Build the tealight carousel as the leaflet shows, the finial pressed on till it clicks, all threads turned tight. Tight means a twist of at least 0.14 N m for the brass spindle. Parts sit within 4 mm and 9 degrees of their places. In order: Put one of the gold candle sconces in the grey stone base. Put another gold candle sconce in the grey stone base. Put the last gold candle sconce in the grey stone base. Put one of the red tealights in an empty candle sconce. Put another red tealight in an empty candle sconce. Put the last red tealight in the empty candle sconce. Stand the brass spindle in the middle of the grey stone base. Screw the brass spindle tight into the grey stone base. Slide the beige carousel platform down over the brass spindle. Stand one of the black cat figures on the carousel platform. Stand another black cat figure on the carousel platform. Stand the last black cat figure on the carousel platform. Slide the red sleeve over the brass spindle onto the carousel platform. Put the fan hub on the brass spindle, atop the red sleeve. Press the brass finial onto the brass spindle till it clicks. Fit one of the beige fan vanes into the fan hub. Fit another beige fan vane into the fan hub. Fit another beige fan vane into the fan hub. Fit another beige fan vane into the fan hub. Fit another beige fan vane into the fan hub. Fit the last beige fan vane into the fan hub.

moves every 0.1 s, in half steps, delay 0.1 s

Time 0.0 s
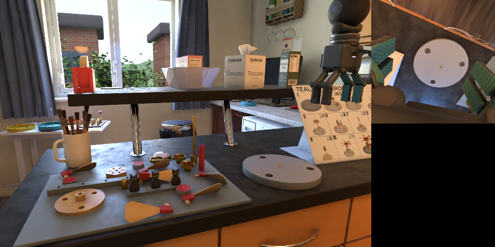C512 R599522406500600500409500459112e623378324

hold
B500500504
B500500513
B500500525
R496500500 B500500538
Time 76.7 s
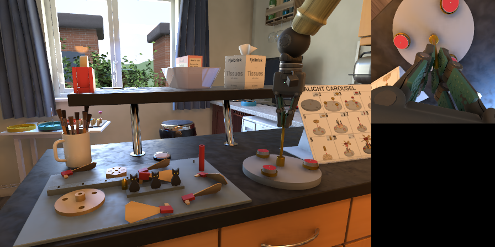C512 R575538424500600500422500562007e616388358

R509500486498606501500e463488487
R509500484498604501500e488494492
R506500483498604501500e497496493
R503500481497602499500e498498494
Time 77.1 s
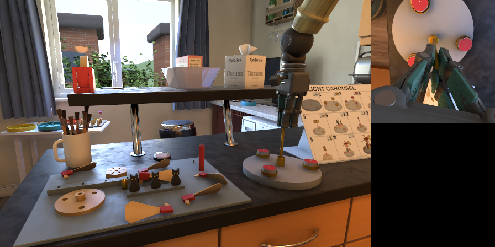C512 R576538423500600501489499599007e607385355

R501500480497600499500e499498496
R499500481498598501500e499498496
R496500480496598501500e499498496
R495500481496598501500e499500498
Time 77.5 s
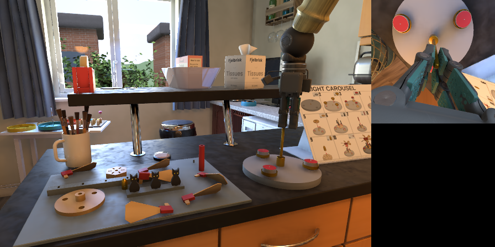C512 R576538421501600501560499580007e606384354

R493500481496598501500e498500501
R492500484496598501500e499500503
R490500485496598501500e501502504
R489500487496598501500e501504504
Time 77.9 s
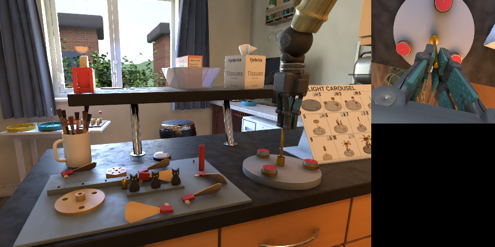C512 R574538419501600501598499518007e605383353

R487500490496598501500e502504506
R486500492496600501500e503504507
R488500496496602501500e503504507
R489500498497602503500e506506509
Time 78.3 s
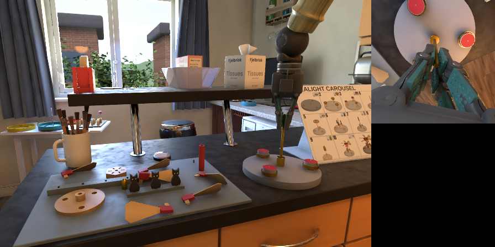C512 R572538419501600500585499447008e604384354

R489500500497604503500e506506509
R493500503499604503500e506506509
R493500505499604503500e507506508
R495500504499604503500e507506508
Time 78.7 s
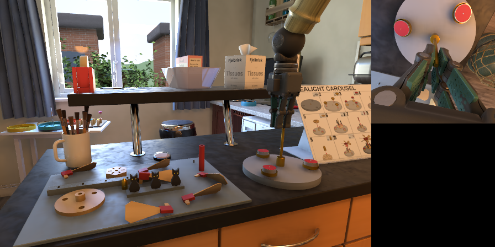C512 R570538421501600500524500403007e604385355

R498500505499604503500e507504508
R500500504499602503500e507504508
R501500504498588501500e507504506
R501500502498570501500e504504505
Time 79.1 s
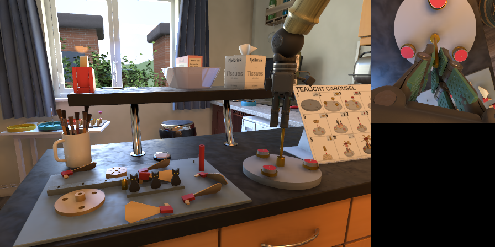C512 R571538424500600500451500413007e605386356

R499500498499542503500
hold
hold
R498500494500500500514
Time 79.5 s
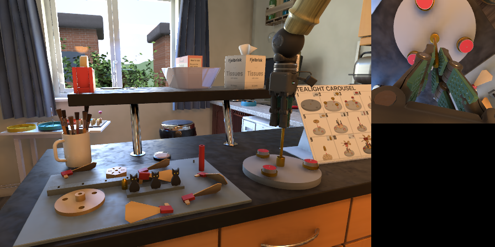C512 R571538425500600500431500428007e605386357

hold
hold
hold
R500500500500498500500
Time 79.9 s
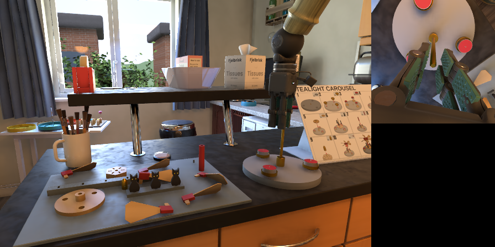C512 R571539424500600500431500428021e605386357

R497500497500478500500
R495498493500452500500
R496498489500424500500
R497498486500402500500
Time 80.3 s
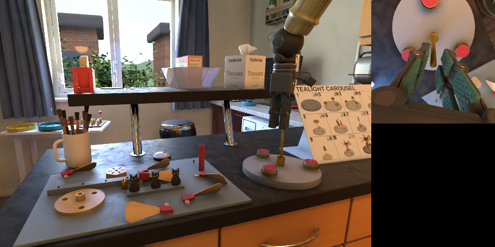C512 R570539423500600499451499413021e609387358

R497500488502396499500e566518515
R499500487502398499500e527506502
R500498485501400497500e500496496
R502498484501400497500e493492492
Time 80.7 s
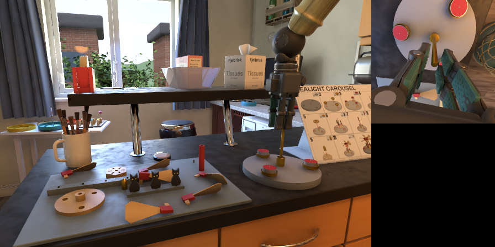C512 R570539421500600499527499404021e621390360

R506498487500400500500e493494492
R510500492500402500500e494494491
R509500494502404499500e494494491
R509498494502404499500e495494493
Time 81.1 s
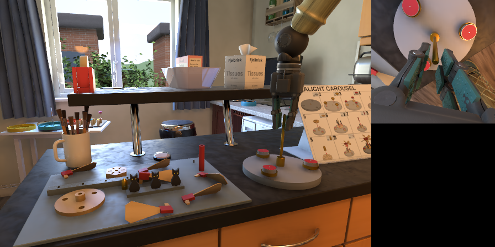C512 R572539419500600499585499448021e620388359

R510498494499404498500e495494493
R512498497499406498500e496496495
R513500501502406499500e496496495
R511500502502404499500e499496496
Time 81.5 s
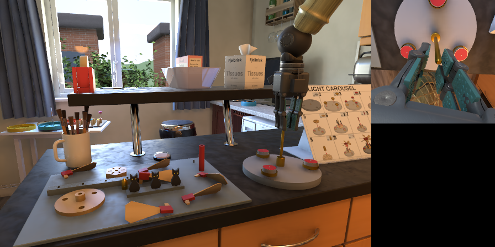C512 R574538418501600499599499517021e619387357

R510498503500404500500e499498498
R509498505500404500500e500500500
R508500510502402499500e501502502
R506500510501400497500e501504504
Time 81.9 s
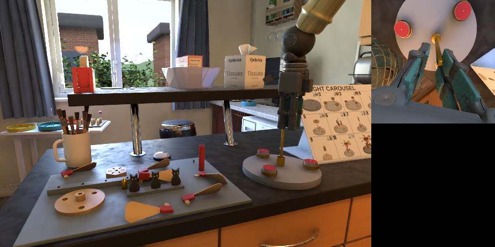C512 R576538419500600499562500579021e619387357

R502498510501400497500e501504504
R500498511502400499500e502504506
R500500511500400500500e503504507
R498500511500400500500e503506507
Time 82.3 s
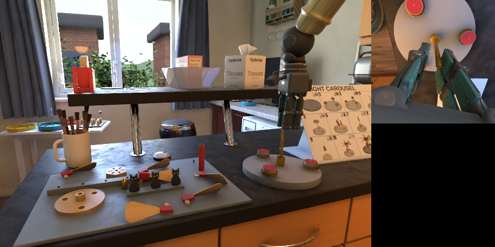C512 R577538422501600500490500600021e620387358

R494500511502398499500e505506507
R492498507502396499500e505506507
R491498506501406497500e503506507
R493498505501426497478e503506507
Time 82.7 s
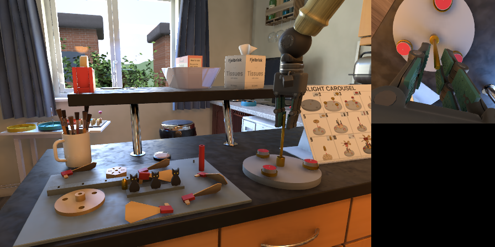C512 R576539424500600500424500565021e621389359

R494498502500452500500e501502504
hold
R499498498500496500500
hold
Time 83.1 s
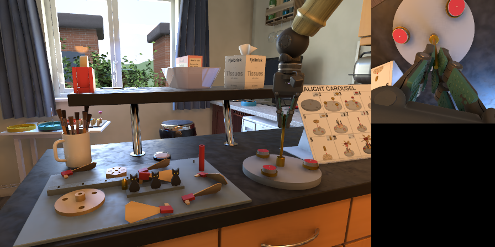C512 R575539425500600500408500540007e621390360

R501498497500516500500
R505500496500542500500e467488487
R508500493500570500500e443480480
R509500490500594500500e424478476
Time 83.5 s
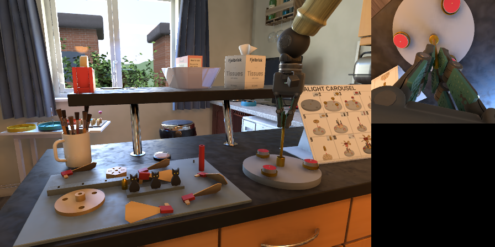C512 R575539425500600500419500558007e618389359

R509500486500604500500e440482478
R507500484499604498500e471490486
R507500484498602501500e491494493
R504500483498600501500e495496493
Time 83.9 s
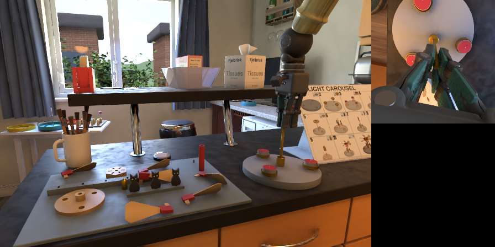C512 R576539423500600501482500598007e607385355

R502500482498600501500e498496494
R499500481498602501500e498496494
R496500480496602501500e499496496
R495498481496600501500e499498498
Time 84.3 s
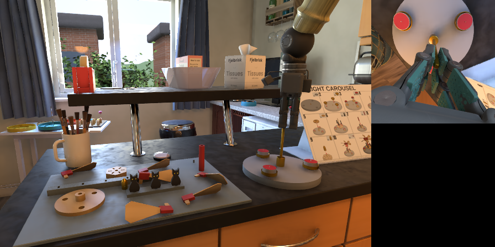C512 R576539421500600501555499584007e606384354

R493498481496600500500e499500498
R492498484496600500500e500502500
R488498485498602501500e501502502
R487500488498602501500e501500504
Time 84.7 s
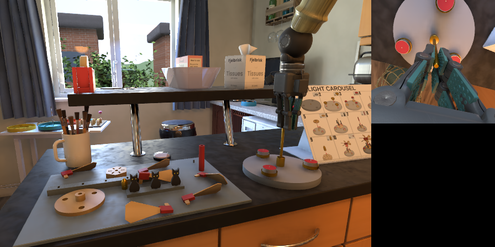C512 R574539419501600500597499523008e605384353

R487498490497600503500e501502504
R486498492497600503500e504504505
R488500496496602501500e505504507
R489500498496602501500e506506509
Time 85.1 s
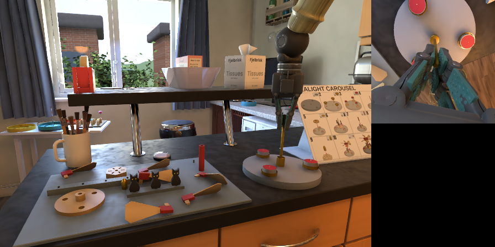C512 R572539419501600500586499449007e604384354

R489500500499602503500e506504509
R490500502499602503500e505504507
R493500503499602503500e507506508
R495500504499602503500e507506508
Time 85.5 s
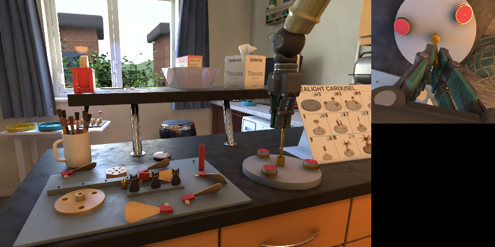C512 R570539421501600500527500404007e604385355

R498500505499602503500e507504508
R500500506499604503500e507504508
R501500504499594503500e507504506
R503500501498576501500e504504505
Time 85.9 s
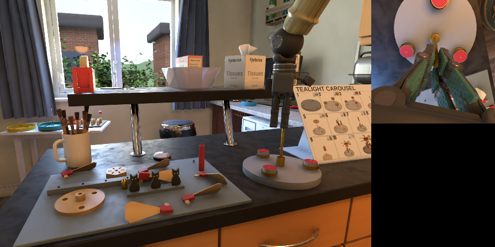C512 R570539424500600500454500411007e605386357

R501500497498546501500
R499500496498518501500
R498500494
hold
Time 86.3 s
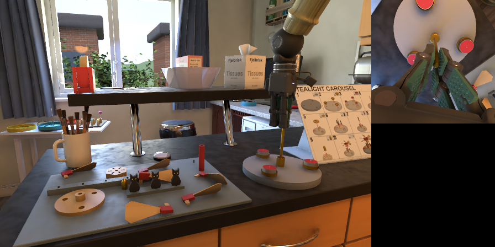C512 R571539425500600500431500428007e604386357

R498500494500502500514
hold
hold
hold
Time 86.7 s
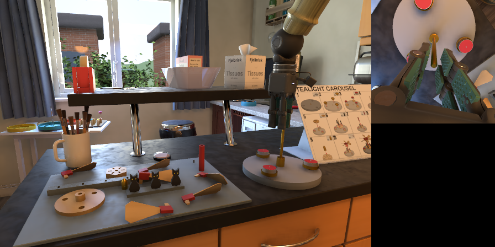C512 R571539424500600500430500428021e604386357

hold
R499498496500482500500
R495498493500456500500
R496498491500428500500
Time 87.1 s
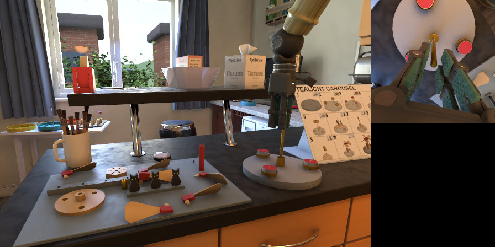C512 R570539424500600500438500422022e605386357

R496500489500406500500
R497500488500398500500e576520518
R499500486502398499500e542510507
R499498486502400499500e509498496
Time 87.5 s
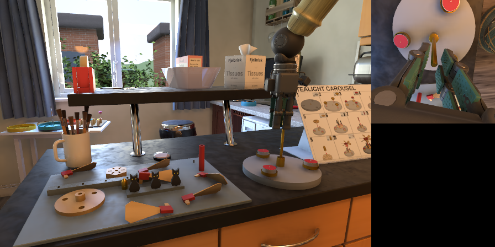C512 R570539422500600499503499400022e620390361

R500498485502402499500e494494491
R506498487500402500500e493494492
R509498490499404498500e493492492
R510500494501404497500e493492492
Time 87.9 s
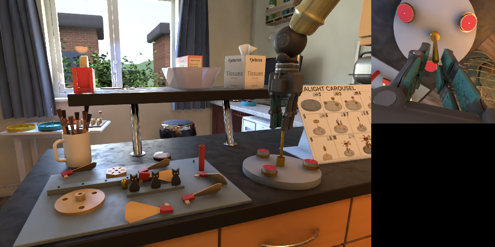C512 R571539419500600499571499429022e621389359

R509500494502404499500e494494491
R510498494500406500500e497494493
R513498495500406500500e498496494
R513500499502406499500e496496495
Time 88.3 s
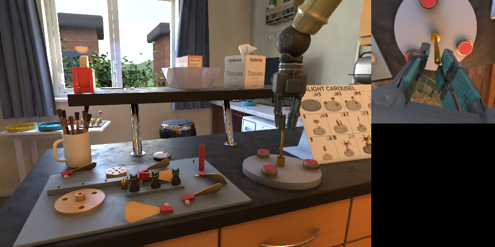C512 R573539418501600499600499494022e620387358

R510500503502406499500e497498497
R509498505501404497500e497498499
R509498505501404497500e500500500
R509500507500404500500e500502500
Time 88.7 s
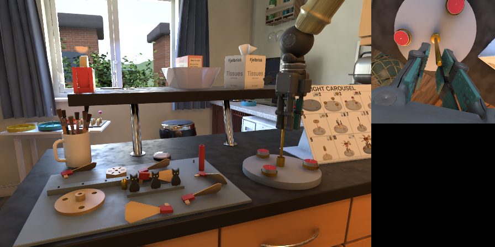C512 R575539419501600500579499561022e619387357

R507500508500402500500e501502502
R504498509502400499500e501502504
R502498510502400499500e502504506
R500500511501400497500e503506507
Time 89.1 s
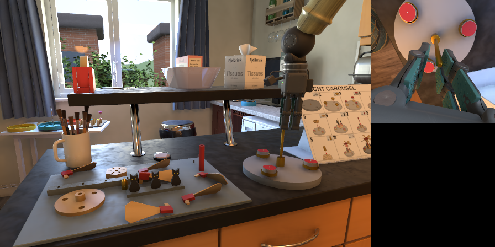C512 R577539421500600500516500599022e620387357

R498500511501398497500e503508507
R496498512500396500500e503506507
R493498509500396500500e506506509
R492498507502406499500e504506509
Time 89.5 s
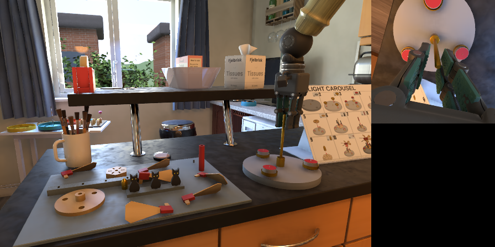C512 R576539423500600500450500587022e621389359

R493500505502424499500e502506506
R494500502500450500478e501504504
R496498500500478500500
hold
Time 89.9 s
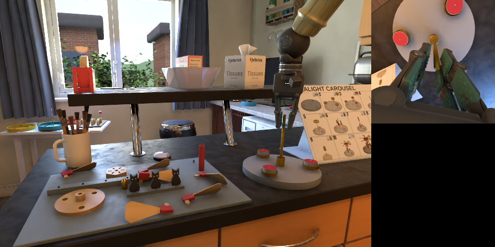C512 R575539425500600500410500545012e622390360

hold
R501498497500514500500
R505498496500538500500
R508498493500566500500e445482481
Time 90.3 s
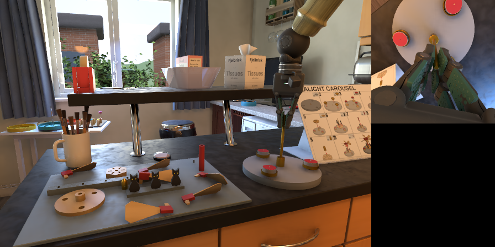C512 R575539425500600500414500551007e621389360

R509498490500590500500e421476475
R508498486499602498500e434482479
R507498484499604498500e464490486
R506498483498602501500e488494492
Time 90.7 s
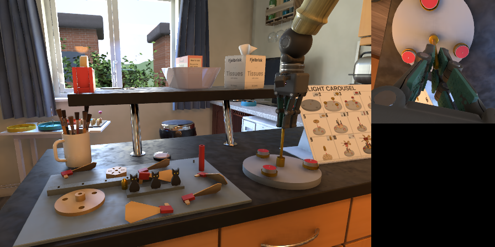C512 R576539423500600501465500594007e608385356

R504498483498600501500e497496493
R502498482498600501500e500496494
R499498481498600501500e499498496
R496498480496600501500e499498496
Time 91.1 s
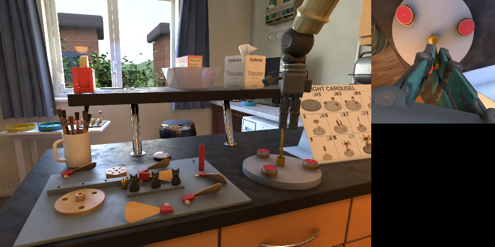C512 R576539421501600501539499592007e606384354

R495498481496600501500e501498497
R493498481496600501500e502500499
R492498484498600501500e500500500
R490498485498600501500e500502500
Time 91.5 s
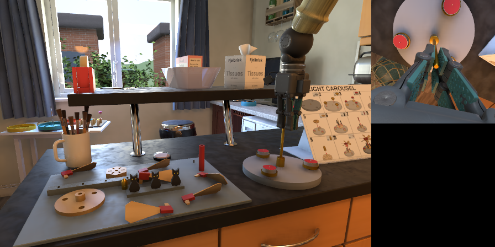C512 R575539419501600500592499540007e605384354

R487498488496600501500e501502504
R487498490496600501500e502502506
R486498492496600501500e502504506
R488498496497600503500e502504506
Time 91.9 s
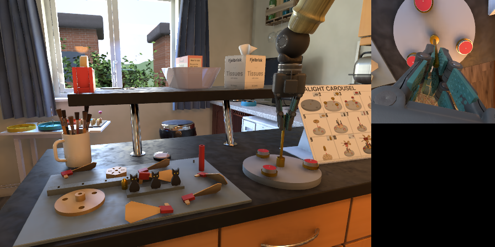C512 R572539419501600500594499466007e604384354

R489498498499600503500e505504507
R489498500499600503500e506504509
R490498502499600503500e505506507
R493498503499602503500e507506506
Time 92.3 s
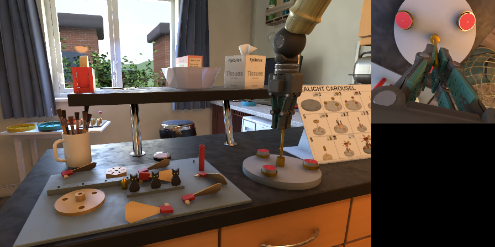C512 R571539421501600500546499411007e604385355

R495498504499606503500e507506508
R498498505499606503500e507504508
R500500504499604503500e505504507
R500500504499592503500e504504505
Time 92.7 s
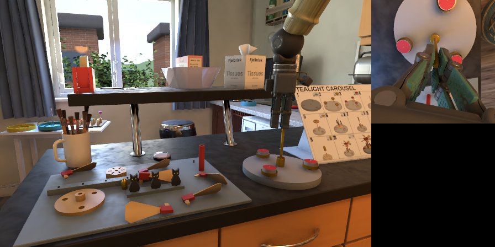C512 R570539423500600500470500405007e604386356

R501500502498574501500e506504504
R499500498498548501500
hold
hold
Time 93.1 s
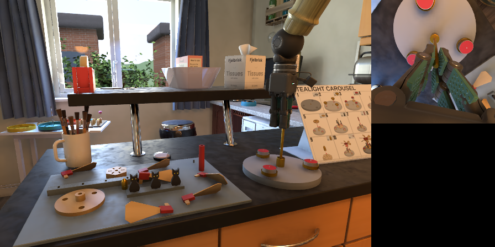C512 R571539424500600500431500428007e604386357

R496500495500502500514
hold
hold
hold
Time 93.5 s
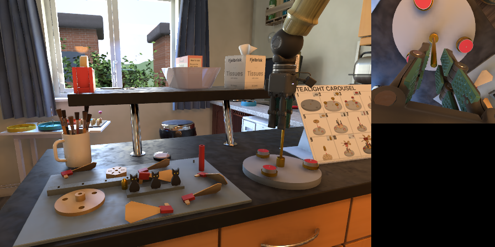C512 R570539424500600500430500428021e603386357

R502498499500498500500
R501498497500480500500
R495498493500454500500
R496498489500426500500
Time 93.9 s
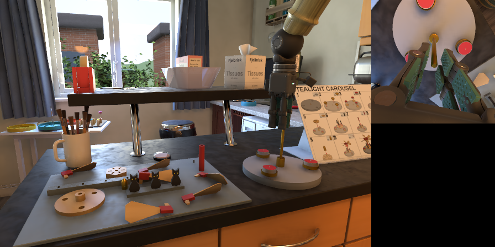C512 R570539424500600500439500421021e605386357

R495500487500402500500
R497500486500394500500e578520519
R499500487502396499500e540510508
R501498487502400499500e507498495
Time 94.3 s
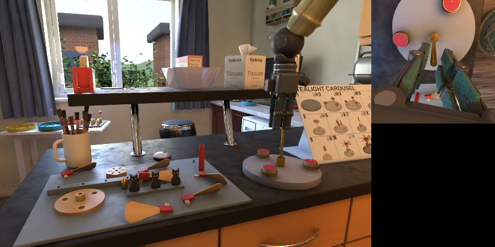C512 R570539421500600499507499400021e620390361

R503498486502402499500e494492491
R505498485500402500500e493492492
R509498490500402500500e493494492
R510500494502404499500e494494491
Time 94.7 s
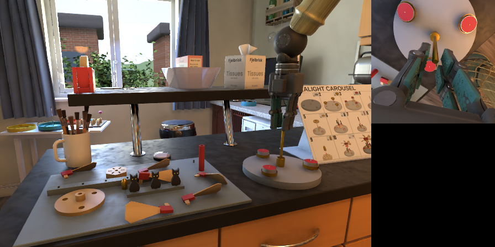C512 R571539419500600499573499432021e621389359

R509500494501404497500e495494493
R509498494501404497500e495494493
R511498496500406500500e495496493
R513498499500406500500e498496494
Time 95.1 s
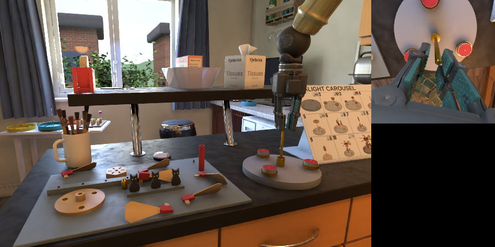C512 R573539418501600499600499498021e620388358

R512500504502404499500e499498498
R509500505502404499500e497498499
R509500505501404497500e498500501
R507498508501404497500e501502502
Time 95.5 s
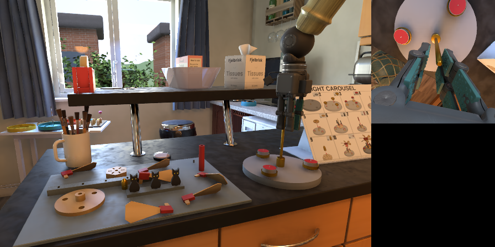C512 R576539419501600500576500565021e619387357

R506498510500402500500e501502504
R504500511500402500500e501504504
R502500510502402499500e504504505
R499498509502400499500e504504505
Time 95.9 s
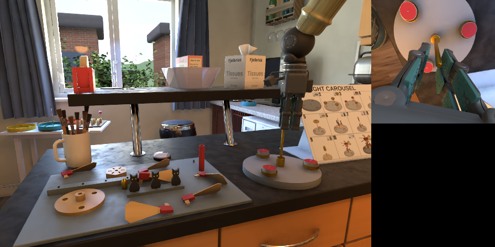C512 R577539421501600500513500599021e620387358

R497498510502398499500e503506507
R495500510501396497500e503508507
R493498509501396497500e504508509
R490498508500396500500e504506509
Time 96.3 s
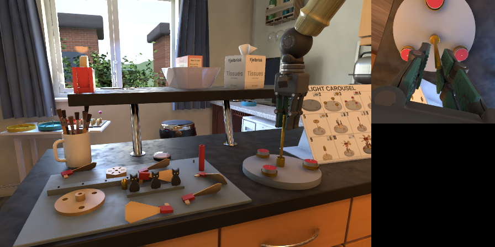C512 R576539424501600500439500579021e621389359

R490498506500406500500e503506507
R491500504502422499500e502506506
R494500500502448499478e501504504
R497498499500478500500
